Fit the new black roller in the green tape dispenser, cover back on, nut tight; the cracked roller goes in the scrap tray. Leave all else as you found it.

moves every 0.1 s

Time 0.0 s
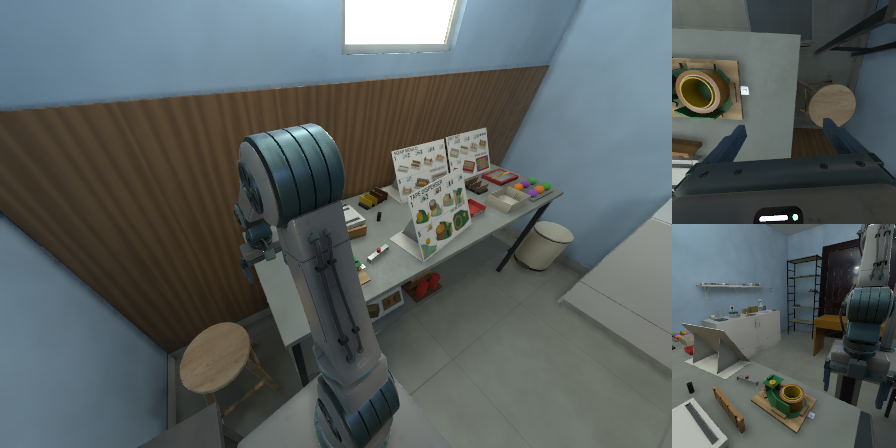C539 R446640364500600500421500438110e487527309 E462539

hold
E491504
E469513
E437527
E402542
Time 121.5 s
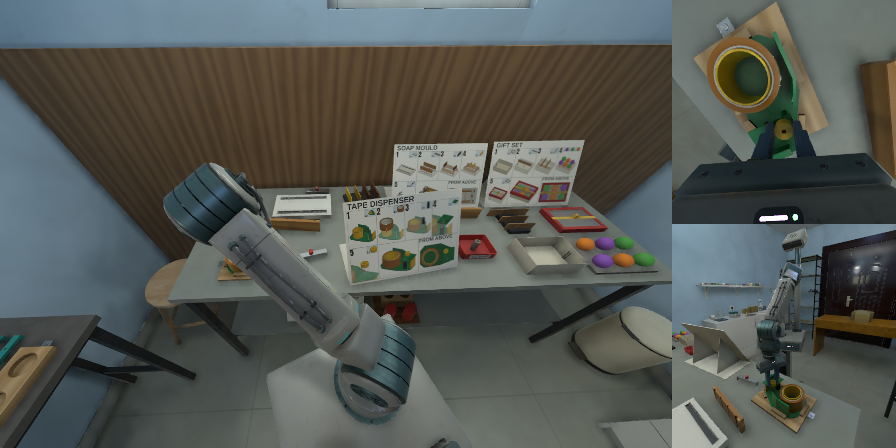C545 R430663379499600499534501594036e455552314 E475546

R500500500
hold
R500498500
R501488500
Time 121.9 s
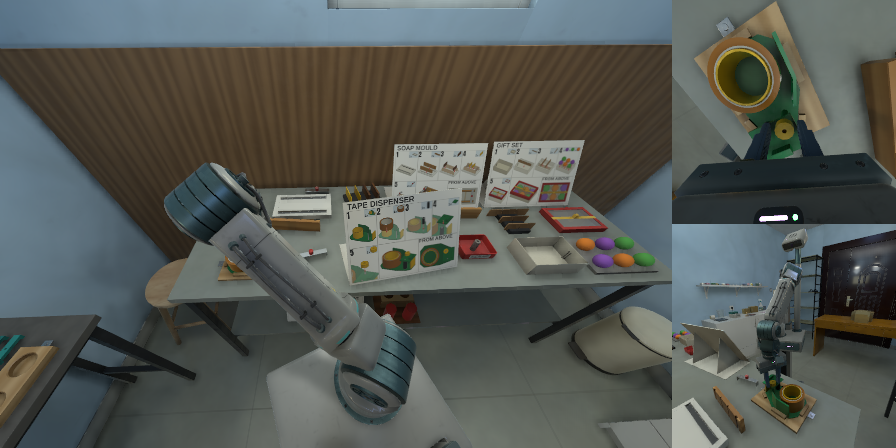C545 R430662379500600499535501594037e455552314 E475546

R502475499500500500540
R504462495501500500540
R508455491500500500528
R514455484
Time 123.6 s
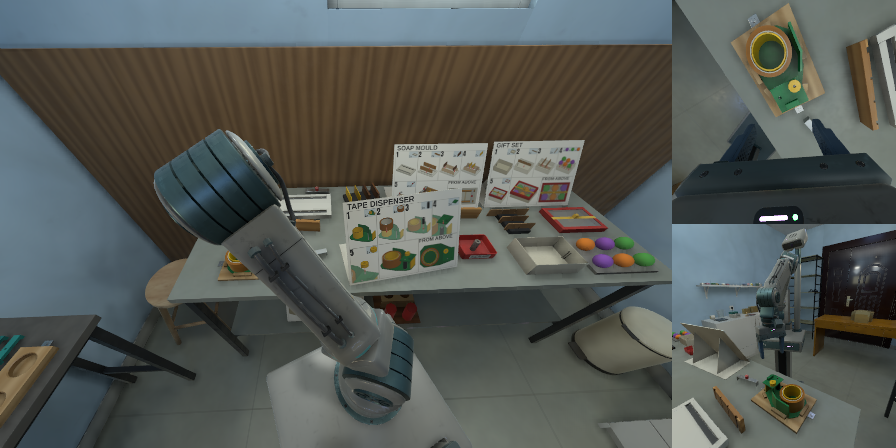C545 R438635370499600499534501594080e470534300 E475546

done
